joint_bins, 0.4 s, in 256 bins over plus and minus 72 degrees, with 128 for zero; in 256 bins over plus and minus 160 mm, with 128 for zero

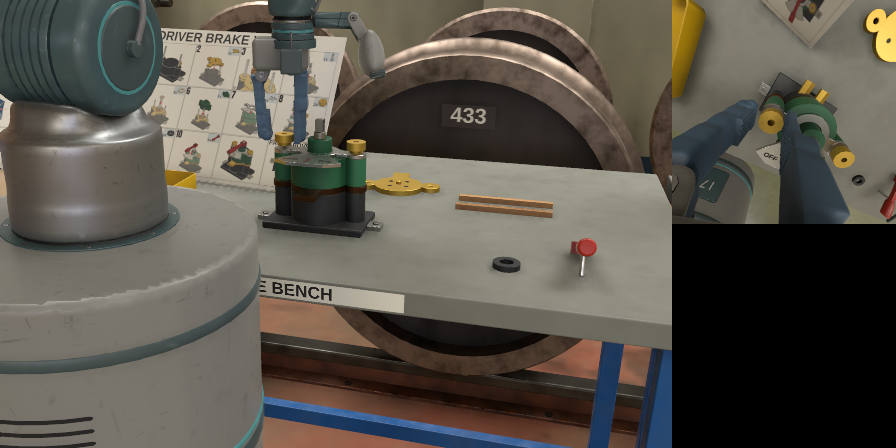R joints 20 26 117 0 36 159, 477 -164 991, 1 0 -100, 2 -100 0, 34. Torso joints 247. Camera -670 -273 1251, 94 3 -33, 4 -100 1

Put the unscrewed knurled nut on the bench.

128 128 127 128 129 131 46 128
